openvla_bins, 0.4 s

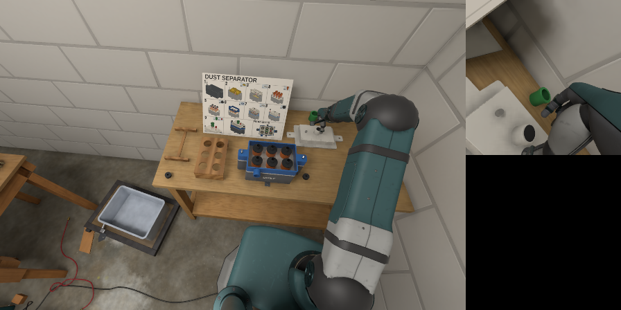R 434 -145 955, 20 53 82, 9 -85 53, 36, tips 15 12 125, 15 82 126, 7 44 74. Base. Head 21 58. Camera 826, 0 -53 -85

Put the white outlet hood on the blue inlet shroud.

128 140 145 128 127 129 76 128 133 128 128 124 128 128 128 128 128 128 128 128 128
